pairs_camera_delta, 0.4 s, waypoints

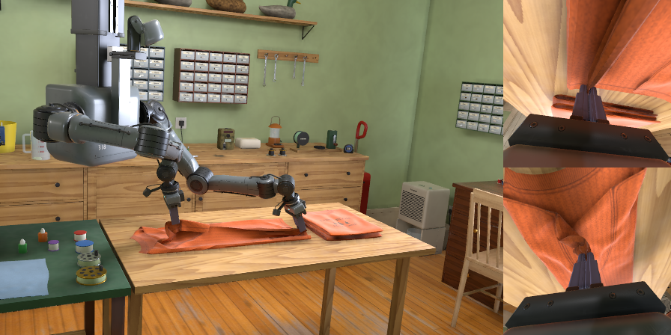R -294 203 1920, 8 92 38, -33 -33 88, 4. L 207 250 2080, 34 86 38, -43 -22 88, 5. Base. Camera 692, 7 -98 -20

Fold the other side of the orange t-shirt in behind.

R: position x=-8 y=+27 z=+17 rotation rx=+0.1 ry=+0.1 rz=+0.0 grip=-4 | L: position x=-3 y=+9 z=+7 rotation rx=-0.4 ry=+0.1 rz=+0.2 grip=+2 | base forward=+0 left=+0 turn_left=+0.0
